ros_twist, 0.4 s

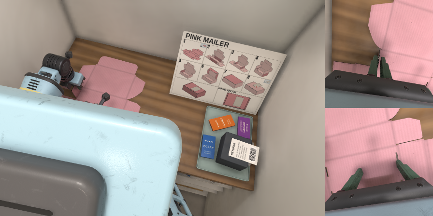R 492 56 17, 35 -8 -93, -21 -98 0, 96. L 624 197 50, 18 -4 -98, -22 -98 0, 9. Base. Camera 117 -156 915, 44 -4 -90, 5 -100 6

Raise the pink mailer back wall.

right_twist: {linear: {x: 0.000, y: 0.000, z: 0.000}, angular: {x: 0.00, y: 0.00, z: 0.00}}
right_gripper: {position: 0.096}
left_twist: {linear: {x: -0.006, y: 0.003, z: 0.004}, angular: {x: 0.00, y: -0.02, z: 0.00}}
left_gripper: {position: 0.000}
cmd_vel: {linear: {x: 0.000, y: 0.000}, angular: {z: 0.000}}
